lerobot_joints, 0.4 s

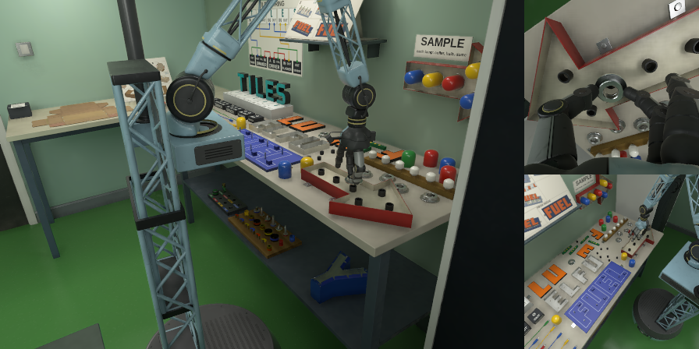R joints 18 35 4 125 -6 20 -79, 564 -128 90, 0 0 -100, 34 94 0, 42, tips 0 -34 176, 30 98 176, 0 31 178, -30 98 176. Torso joints 700. Camera -163 -1074 630, 34 84 -42, 92 -39 -4
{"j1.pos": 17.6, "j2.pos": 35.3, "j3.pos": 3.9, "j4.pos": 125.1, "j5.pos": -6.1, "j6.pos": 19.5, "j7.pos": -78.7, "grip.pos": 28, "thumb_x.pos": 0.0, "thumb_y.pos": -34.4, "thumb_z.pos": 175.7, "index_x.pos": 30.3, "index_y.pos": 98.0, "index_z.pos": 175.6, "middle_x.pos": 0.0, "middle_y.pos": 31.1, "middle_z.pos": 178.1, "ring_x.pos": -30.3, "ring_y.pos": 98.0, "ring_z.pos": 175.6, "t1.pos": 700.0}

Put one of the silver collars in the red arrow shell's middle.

{"j1.pos": 17.3, "j2.pos": 35.8, "j3.pos": 3.5, "j4.pos": 125.0, "j5.pos": -6.3, "j6.pos": 19.3, "j7.pos": -78.5, "grip.pos": 18, "thumb_x.pos": 0.0, "thumb_y.pos": -26.9, "thumb_z.pos": 174.1, "index_x.pos": 30.3, "index_y.pos": 97.9, "index_z.pos": 175.6, "middle_x.pos": 0.0, "middle_y.pos": 18.6, "middle_z.pos": 174.4, "ring_x.pos": -30.3, "ring_y.pos": 97.9, "ring_z.pos": 175.6, "t1.pos": 700.0}
